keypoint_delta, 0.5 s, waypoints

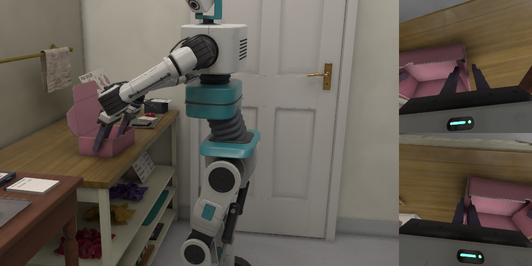R -364 543 1933, -42 90 11, -25 0 -97, 9. L -414 530 1716, -41 90 11, -25 1 -97, 40. Base. Camera 577, 0 26 96, 100 -1 0

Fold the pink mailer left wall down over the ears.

R500500501498500492502500508 L499501500512501537492501460 B500500500
